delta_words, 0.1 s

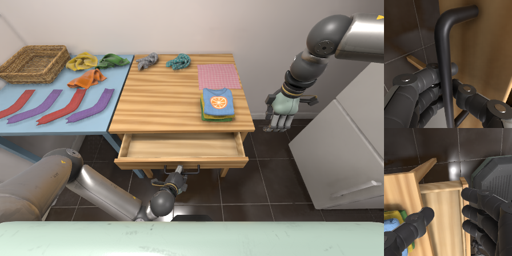R 292 465 355, 0 100 -1, -1 -1 -100, 34, tips 0 -26 145, 23 25 147, 0 25 146, -23 25 147. L -51 725 255, 20 70 68, 13 -71 69, 0, tips 0 8 143, 23 2 143, 0 -2 147, -23 -2 146. Base. Head 0 54. Camera 1444, 0 82 58, 100 0 0

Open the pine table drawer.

R up 1 near 1 tipaway 0 open 1t500499500i500501500m500500500r500501500 L left 1 up 2 near 14 tipnear 1t500477486i500506496m500516491r500514493 E500500
